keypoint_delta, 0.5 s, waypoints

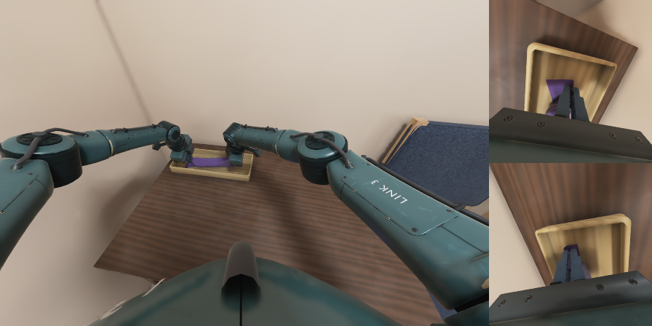R -22 497 533, 5 93 36, -13 37 -92, 4. L -249 501 554, 6 93 36, 13 -36 92, 5. Base. Camera 1329, 0 69 73, 100 0 0

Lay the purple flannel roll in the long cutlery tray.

R500504501499501497501498505 L500504501499500497500497506 B500500500
